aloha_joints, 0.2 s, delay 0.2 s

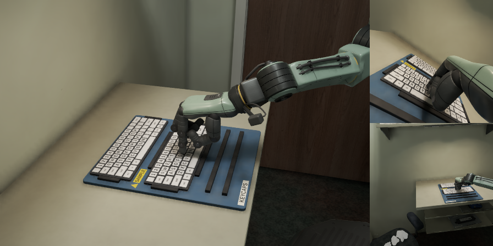R joints -70 9 85 -45 -56 62, 395 517 39, 28 18 -94, 88 35 33, 0, tips 27 52 97, 23 58 149, 8 52 90, -13 48 80. Torso joints 728. Base. Camera -91 1157 537, 53 -70 -47, -80 -61 0
[-1.224, 0.151, 1.483, -0.783, -0.981, 1.082, 0.00, 0.027, 0.052, 0.097, 0.023, 0.058, 0.149, 0.008, 0.052, 0.090, -0.013, 0.048, 0.080, 0.728, 0.000, 0.000, 0.000]

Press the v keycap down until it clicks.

[-1.226, 0.153, 1.481, -0.785, -0.982, 1.084, 0.00, 0.027, 0.053, 0.097, 0.023, 0.058, 0.149, 0.008, 0.053, 0.090, -0.013, 0.048, 0.080, 0.728, 0.000, 0.000, 0.000]
